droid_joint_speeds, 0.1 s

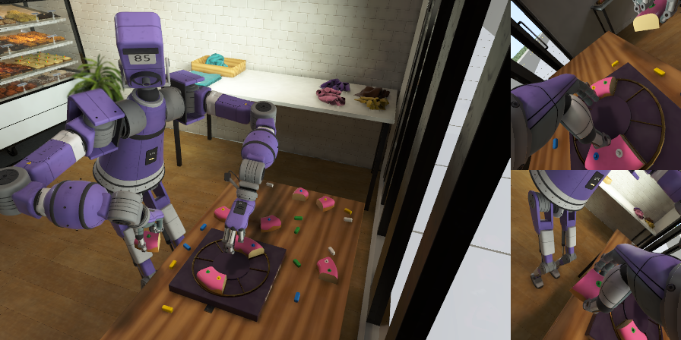R joints 85 75 -67 112 119 -83 -83, 348 -257 141, 0 0 -100, -42 91 0, 51, tips 15 13 124, 24 79 125, 6 79 126, -10 43 56. L joints 109 21 -101 86 93 -41 -9, 519 -73 107, 1 0 -100, -31 95 -1, 69, tips 15 -5 124, 24 -88 125, 6 -89 125, -10 -40 66. Torso joints 461. Base. Camera 1050 -700 855, -51 69 -51, 79 61 3

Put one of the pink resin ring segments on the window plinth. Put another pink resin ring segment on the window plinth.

[0.21, -0.75, -0.09, -0.40, -0.16, -0.83, -0.70, 0.63, 0.000, 0.000, 0.000, 0.000, 0.000, 0.000, 0.000, 0.000, 0.000, 0.000, 0.000, 0.000, 0.20, 0.82, -0.24, 0.80, -0.60, 0.14, 0.88, 0.29, 0.000, 0.000, 0.000, 0.000, 0.000, 0.000, 0.000, 0.000, 0.000, 0.000, 0.000, 0.000, 0.001, 0.000, 0.000, 0.00]
